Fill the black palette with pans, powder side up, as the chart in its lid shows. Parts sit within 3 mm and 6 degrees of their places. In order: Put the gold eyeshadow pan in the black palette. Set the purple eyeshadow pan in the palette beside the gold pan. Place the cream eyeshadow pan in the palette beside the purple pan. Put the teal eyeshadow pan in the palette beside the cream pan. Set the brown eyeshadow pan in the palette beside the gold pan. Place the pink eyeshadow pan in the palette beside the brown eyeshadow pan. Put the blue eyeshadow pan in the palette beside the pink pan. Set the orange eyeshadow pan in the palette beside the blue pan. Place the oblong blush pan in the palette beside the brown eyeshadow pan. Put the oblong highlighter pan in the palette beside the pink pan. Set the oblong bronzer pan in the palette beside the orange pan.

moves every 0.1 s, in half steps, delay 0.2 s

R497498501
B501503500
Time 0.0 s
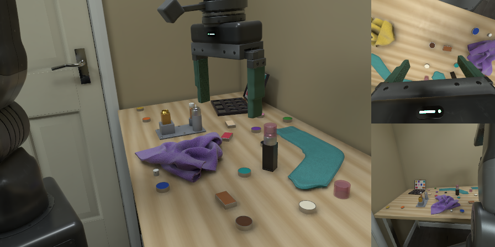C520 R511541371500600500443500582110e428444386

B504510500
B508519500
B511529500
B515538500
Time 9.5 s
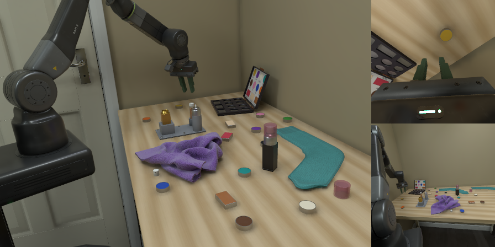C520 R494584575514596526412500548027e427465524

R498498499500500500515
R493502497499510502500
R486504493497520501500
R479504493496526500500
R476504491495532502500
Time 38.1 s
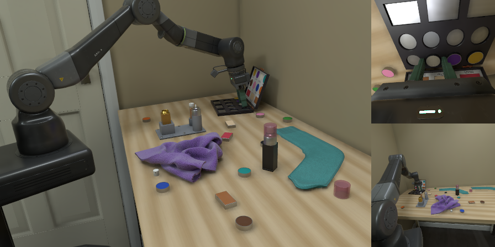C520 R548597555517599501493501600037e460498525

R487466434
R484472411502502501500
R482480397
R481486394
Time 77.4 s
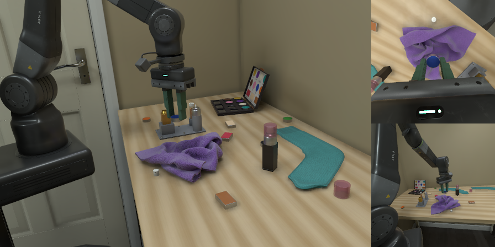C520 R487568446500600500424500565030e421449470

R544500600
R544506600
R544510600500502500500
R544510600
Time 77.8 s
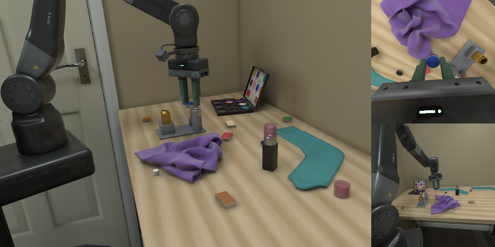C520 R497567469501600500425500566030e425450478

R544512600
R543516597
R543518597
R540520598
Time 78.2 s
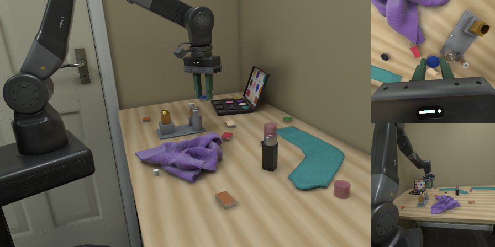C520 R508569491500600500425500566030e433456488

R540522598
R541524596
R539528596
R537532595
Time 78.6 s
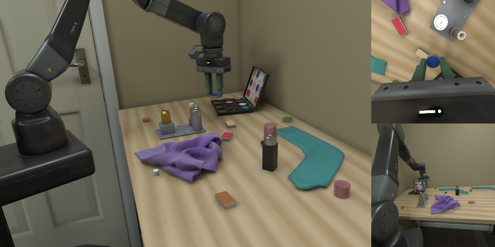C520 R519575515500600500425500566030e444466503

R538534593
R538534593500500500500
R537536590
R535542585
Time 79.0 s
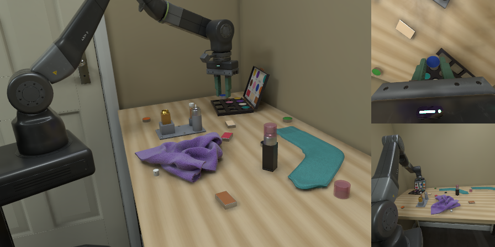C520 R527581534500600500425500566030e450476512

R526540567
R514532540
R506518516
hold
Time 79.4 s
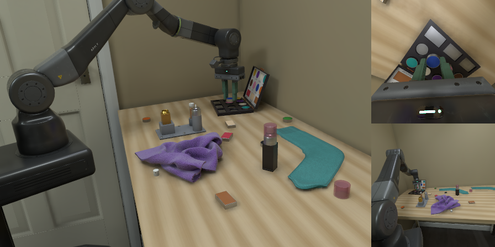C520 R535591552500600499425500566030e457491523

R498500499
R498498499500498500500
hold
hold
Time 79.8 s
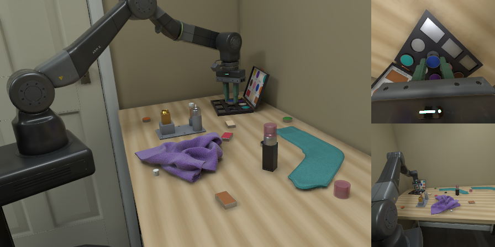C520 R536593555500600500425500566030e458494524

hold
hold
R497498496
hold
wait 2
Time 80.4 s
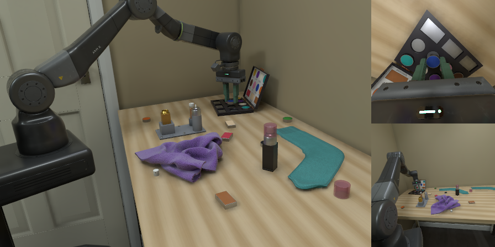C520 R536593554500600500425500566030e458494524

R498506499
R500514500
R500516500
R498512499
R498510499
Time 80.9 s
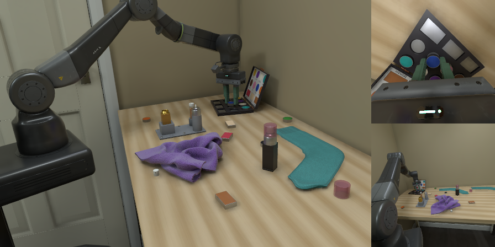C520 R536595554500600500425500566030e458495525

R498508499
hold
hold
R498498499502500501510
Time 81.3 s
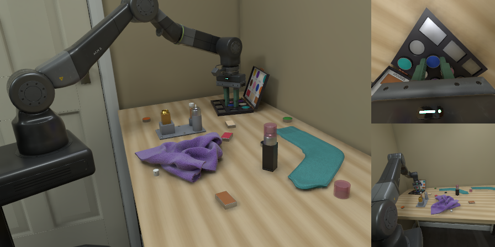C520 R536598554500600500425500566030e459496525

R498498499502500501507
hold
hold
hold
